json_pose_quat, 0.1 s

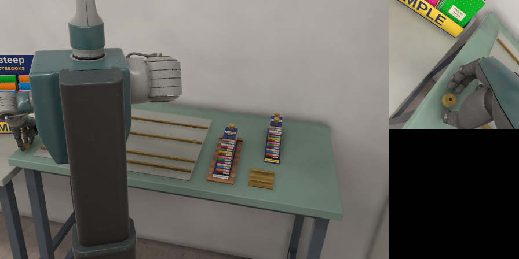R 475 236 16, 0 -1 -100, 96 -29 0, 32, tips 15 24 125, 24 70 126, 6 70 125, -10 40 66, -22 39 60. Base. Camera -854 7 768, 84 -24 -48, -25 -97 4
{"arm": {"position": [0.475, 0.236, 0.016], "rotation": [0.004, 0.803, 0.596, -0.003], "gripper": 0.032, "thumb": [0.015, 0.024, 0.125], "index": [0.024, 0.070, 0.126], "middle": [0.006, 0.070, 0.125], "ring": [-0.010, 0.040, 0.066], "little": [-0.022, 0.039, 0.060]}, "base": [0.000, 0.000, 0.000]}

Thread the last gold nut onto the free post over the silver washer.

{"arm": {"position": [0.475, 0.236, 0.013], "thumb": [0.015, 0.024, 0.124], "little": [-0.021, 0.039, 0.060]}}
